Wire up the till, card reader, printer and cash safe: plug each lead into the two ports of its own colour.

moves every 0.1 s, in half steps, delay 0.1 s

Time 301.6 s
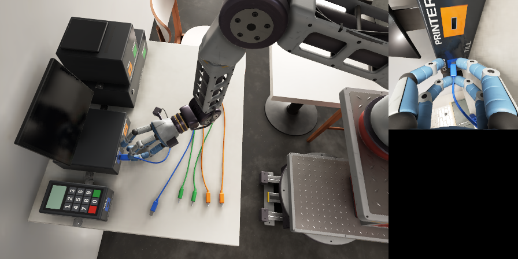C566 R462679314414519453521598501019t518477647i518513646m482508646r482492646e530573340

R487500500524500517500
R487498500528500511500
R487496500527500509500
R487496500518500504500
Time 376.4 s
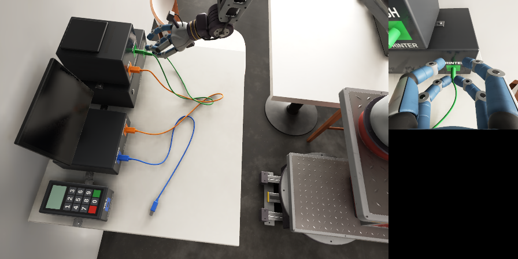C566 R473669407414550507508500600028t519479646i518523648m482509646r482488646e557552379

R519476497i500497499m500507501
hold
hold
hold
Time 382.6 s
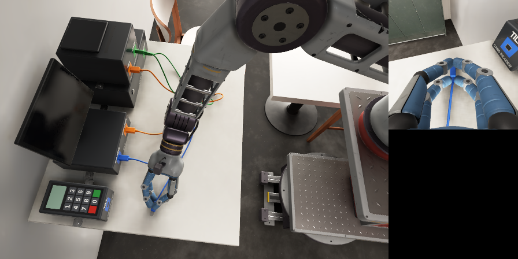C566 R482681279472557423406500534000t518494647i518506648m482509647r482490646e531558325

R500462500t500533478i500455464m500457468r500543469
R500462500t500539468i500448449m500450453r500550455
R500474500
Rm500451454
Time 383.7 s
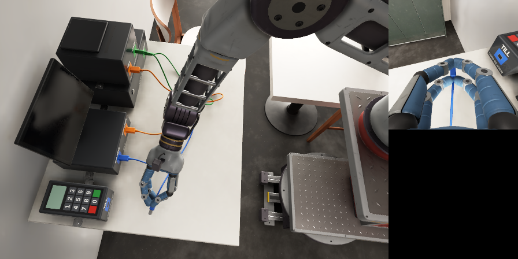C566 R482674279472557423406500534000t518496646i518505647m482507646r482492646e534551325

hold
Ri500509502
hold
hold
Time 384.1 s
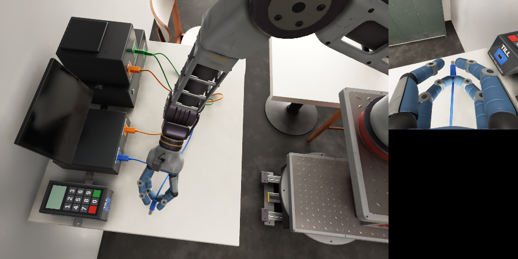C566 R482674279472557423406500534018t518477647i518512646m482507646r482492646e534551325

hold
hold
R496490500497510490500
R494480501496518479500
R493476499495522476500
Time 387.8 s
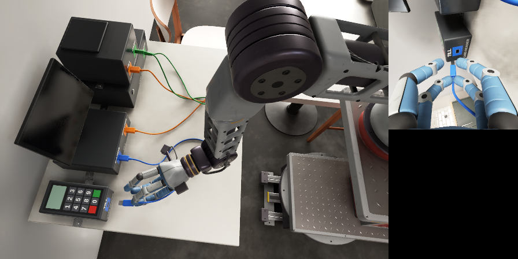C566 R469673281412522457525597499020t518477647i518513647m482507646r482492646e529565309

R493506499500500500500
hold
R500500500
R498500501
R491506500
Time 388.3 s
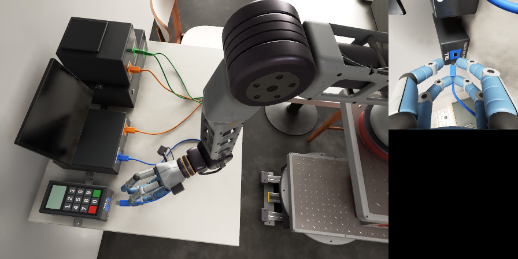C566 R467675281412522457525597499020t518477647i518513647m482507646r482492646e528568309

R484512499
R481512498502498499500
R482510500
R485506501
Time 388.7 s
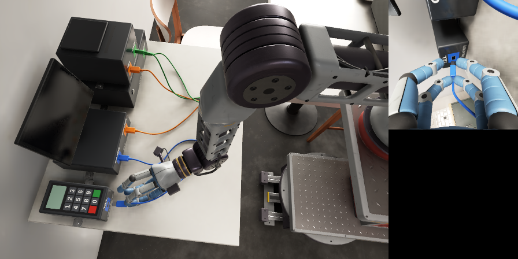C566 R464677281413522457525597500020t518477647i518513647m482507646r482492646e528569309

R489506501
R491502500
R493502499
R493500499
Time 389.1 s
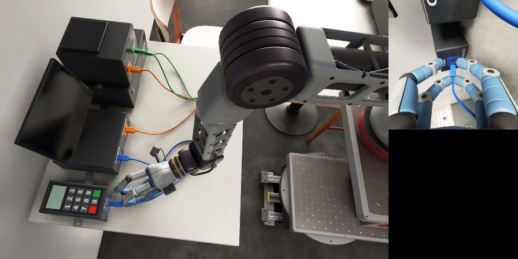C566 R461678281413523457525597500020t518477647i518513647m482507646r482492646e527571310

R494502501
R496502500
hold
R498500501
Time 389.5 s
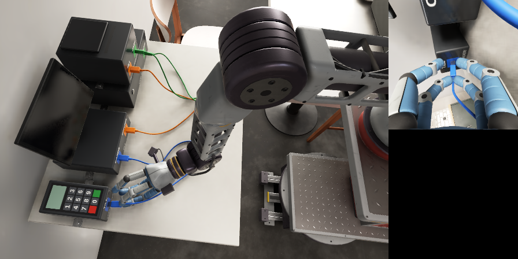C566 R460678281413523457525597500020t518477647i518513647m482507646r482492646e527571310

hold
R496500502
R494500501
R492502502
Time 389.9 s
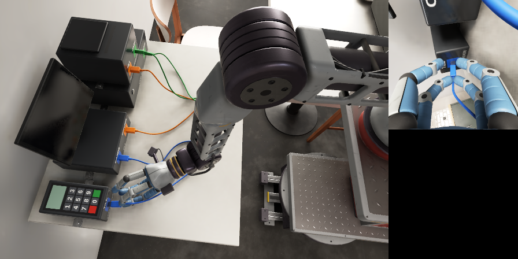C566 R460678281413523456525597500020t518477647i518513647m482507646r482492646e527571310

R489502501
R487502502
R486502503500504500500
hold
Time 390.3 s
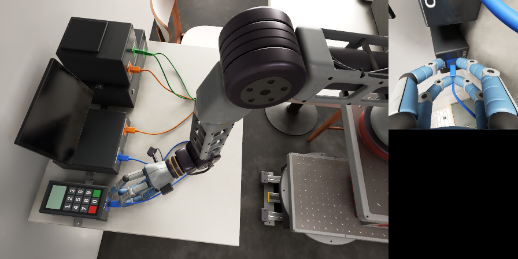C566 R460679281413522456525597500020t518477647i518513647m482507646r482492646e527571310

hold
R487502502503502501500
hold
hold
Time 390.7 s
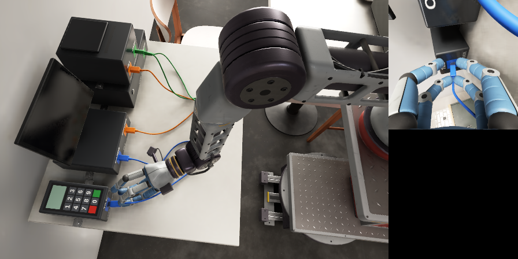C566 R459679281413522456525597500020t518477647i518513647m482507646r482492646e527572310

R485504501506502508500
R484504499515502517500
R483504497521502519500
R483500497523500515500
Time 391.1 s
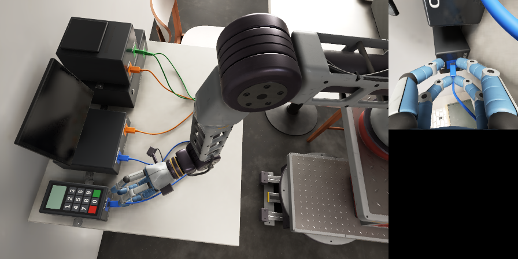C566 R459679281412519457518598507020t518477647i518513647m482508646r482492646e527574310

R482498496526500512500
R484496495525500510500
R484496495517502507500
hold
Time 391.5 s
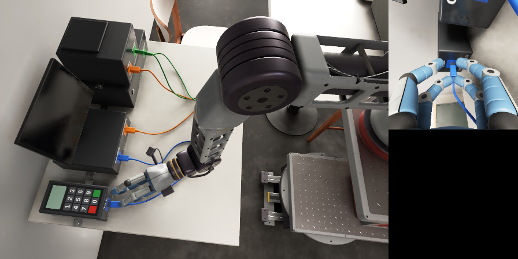C566 R459679281411519458510597522020t518477647i518513647m482508647r482492646e527574309

hold
hold
R479496499
R474494502504504503500
R469494505
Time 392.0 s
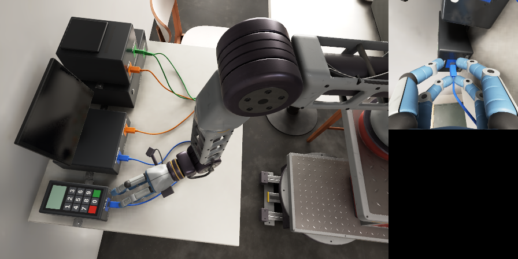C566 R459679281411519459510597524020t518477647i518513647m482508647r482492646e527574308

R465494506502506504500
R461492506
R457492508
R455492509502508504500
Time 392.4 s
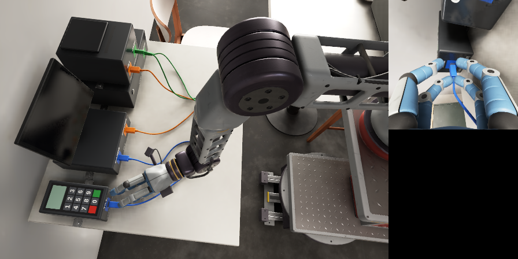C566 R458679281411520458510597524020t518477647i518513647m482508647r482492646e527574308

R457490513501510506500
R457490513501510506500
R459490512
R471492505502506504500
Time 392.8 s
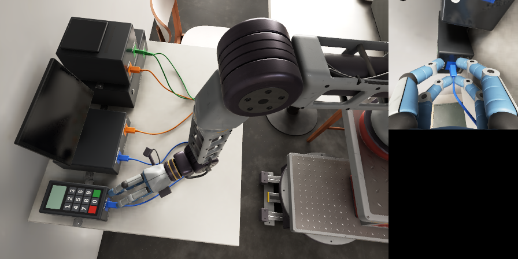C566 R457679281411520458510597524020t518477647i518513647m482508647r482492646e527574308

R485492501502504504500
R493494499502502504500
R498494496
R499494498501502502500
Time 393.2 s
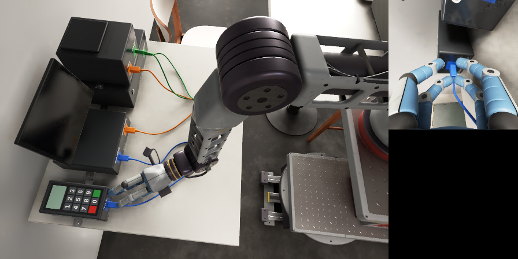C566 R458679281412520458510596525020t518477647i518513647m482508647r482492646e527574309

hold
hold
hold
R497496499t500505499i500505500m500482487r500514490
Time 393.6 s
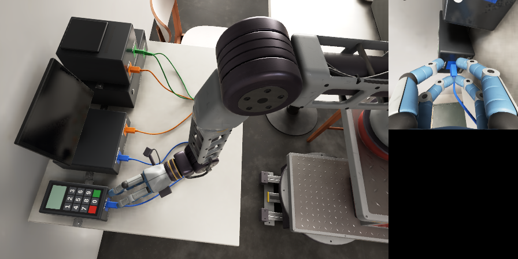C566 R458679280411520458510596525020t518477647i518513647m482509647r482493646e527574308

Rt500505500m500513499r500484501
R497494499m500514498r500481501
R502494499m500514500r500479503
R513498504i500501500m500511500r500494501
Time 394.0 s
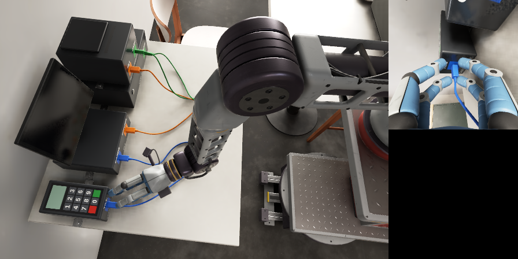C566 R457678280411519458509596525019t518481647i518517647m482516646r482485645e527573308

R525498510r500503501
R541490520m500505501r500506500
R552480523m500502501
R544468520506496499500m500495501
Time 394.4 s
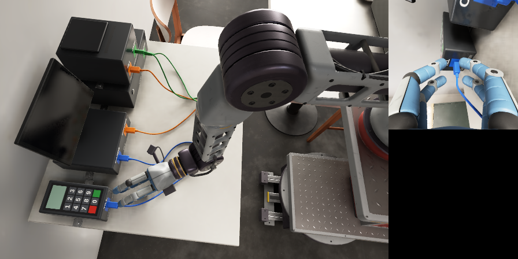C566 R462676282411520458509596525020t518482647i518518647m482525646r482480647e527571309

R528462511516490496500m500493501
R518460504525486496500m500493500
R514460502530484496500
R515458499532484497500
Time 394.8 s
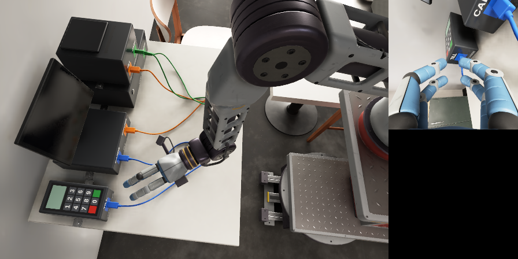C566 R469669285414525456509593535020t518482647i518518647m482520647r482482647e530559313

R521454496532484497500
R529446495532482497500
R535438494530482498500
R543426492529484499500
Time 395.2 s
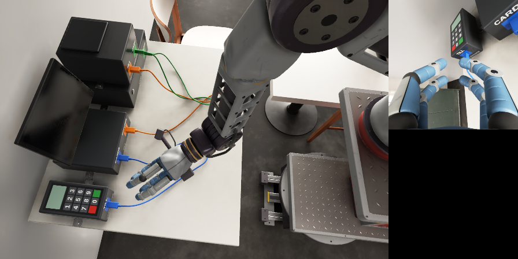C566 R474660284420538454505582557020t518482647i518518647m482518647r482482647e538543314

R547416492525486501500
R549410491521488501500
R547410492516492501500
R547410492513494500500
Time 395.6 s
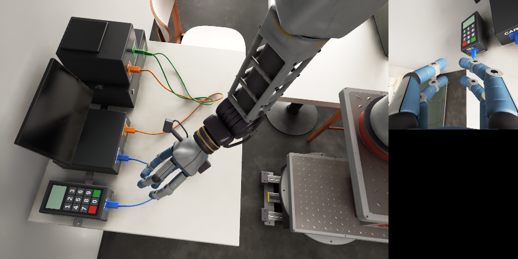C566 R484643283425546453499570572020t518482647i518518647m482518647r482482647e552522313

R546410493512494501500
R546408493509494500500
R544410494507496501500
R540420495504496500500
